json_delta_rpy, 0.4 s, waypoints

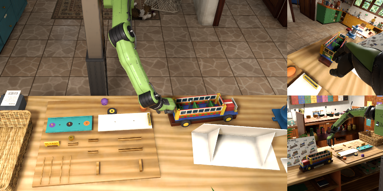R 258 -605 164, -2 24 -97, 96 26 4, 30, tips 15 24 124, 24 69 125, 7 69 125, -10 40 66. Base. Camera 61 -1476 1172, 8 69 -72, 100 -6 4

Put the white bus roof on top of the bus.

{"arm": {"position": {"x": -54.8, "y": 35.8, "z": -56.0}, "rotation": {"roll": -0.7, "pitch": 8.5, "yaw": -4.5}, "thumb": {"thumb_x": 0.1, "thumb_y": 0.3, "thumb_z": 0.0}, "middle": {"middle_x": 0.0, "middle_y": -0.5, "middle_z": 0.0}, "ring": {"ring_x": 0.0, "ring_y": 0.5, "ring_z": 0.1}}, "base": {"forward": -0.1, "left": 0.0, "turn_left": 0.0}}
